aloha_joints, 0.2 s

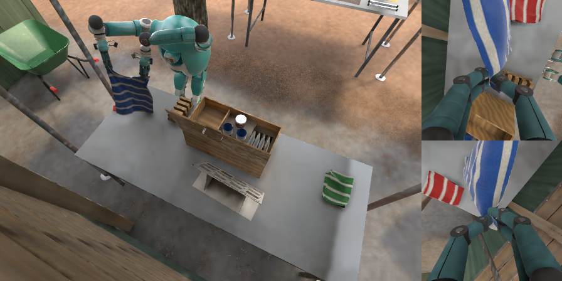R joints 120 61 -48 86 93 -103 11, 563 -154 473, 39 19 -90, 64 65 41, 0, tips 0 -2 144, 12 1 146, -12 2 147. L joints 154 56 -104 98 -62 71 -103, 503 43 407, 32 -13 -94, -94 -18 -30, 0, tips 0 5 146, 12 -2 147, -12 -2 146. Torso joints 425. Base. Camera 1235 861 1382, -43 -23 -87, -42 91 -3
[2.694, 0.983, -1.808, 1.711, -1.075, 1.241, -1.806, 0.00, 0.000, 0.005, 0.146, 0.012, -0.002, 0.147, -0.012, -0.002, 0.146, 2.089, 1.071, -0.844, 1.495, 1.621, -1.803, 0.194, 0.00, 0.000, -0.002, 0.144, 0.012, 0.001, 0.146, -0.012, 0.002, 0.147, 0.425, 0.000, 0.000, 0.000]

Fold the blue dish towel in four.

[2.685, 0.995, -1.755, 1.696, -1.057, 1.319, -1.849, 0.00, 0.000, -0.024, 0.127, 0.012, 0.022, 0.133, -0.012, 0.020, 0.134, 2.129, 1.104, -0.895, 1.519, 1.696, -1.807, 0.375, 0.00, 0.000, 0.023, 0.126, 0.012, -0.020, 0.133, -0.012, -0.020, 0.133, 0.424, 0.000, 0.000, 0.000]
